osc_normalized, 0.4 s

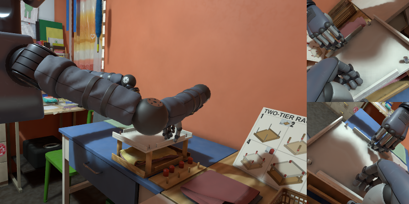R 531 -332 135, 0 0 -100, -1 100 0, 28, tips 16 25 124, 21 68 126, 4 68 125, -13 69 122, -27 71 109. L 528 -130 133, 0 0 -100, 0 100 0, 28, tips 15 -25 124, 21 -69 125, 4 -68 125, -12 -69 121, -27 -71 109. Base. Camera -139 -875 432, 70 69 -18, 71 -70 7

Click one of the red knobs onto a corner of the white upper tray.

[0.059, -0.032, 0.226, 0.001, 0.001, -0.256, 0.36, -0.007, -0.007, 0.000, 0.000, 0.015, 0.000, 0.000, 0.006, 0.000, 0.000, 0.006, 0.000, -0.002, 0.009, 0.001, 0.013, 0.127, 0.233, 0.000, 0.000, 0.013, 0.38, 0.000, 0.000, 0.000, 0.000, 0.000, 0.000, 0.000, -0.007, 0.000, 0.000, -0.014, 0.000, 0.004, -0.013, -0.004, 0.000, 0.000, 0.000]
